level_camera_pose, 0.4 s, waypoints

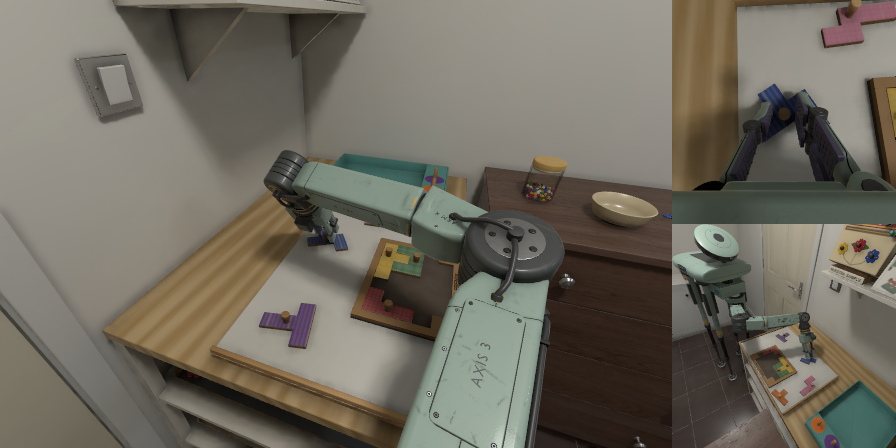R -27 433 628, 23 83 52, 92 -1 -40, 30. Base. Camera 1282, 0 55 83, 100 0 0
R493608407523583552592499460030 B500500500

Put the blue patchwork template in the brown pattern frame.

R493608407522583552592500460000
